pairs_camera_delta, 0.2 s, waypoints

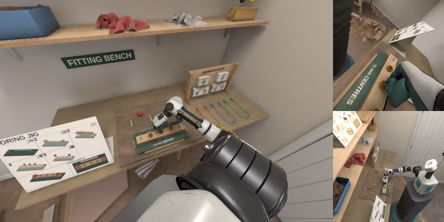R -42 128 732, 0 69 72, -93 26 -25, 0, tips 21 43 81, 18 43 123, 6 43 74, -10 40 66, -22 39 60. Base. Head -42 46. Camera 699, 0 -69 -72

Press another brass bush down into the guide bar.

position x=+4 y=+17 z=+15 rotation rx=-0.2 ry=+0.4 rz=+0.0 thumb thumb_x=+0 thumb_y=+1 thumb_z=+0 index index_x=-2 index_y=+8 index_z=+3 middle middle_x=+0 middle_y=+0 middle_z=+0 ring ring_x=+0 ring_y=+0 ring_z=+1 little little_x=+0 little_y=+0 little_z=+0 | base forward=+0 left=+0 turn_left=+0.0
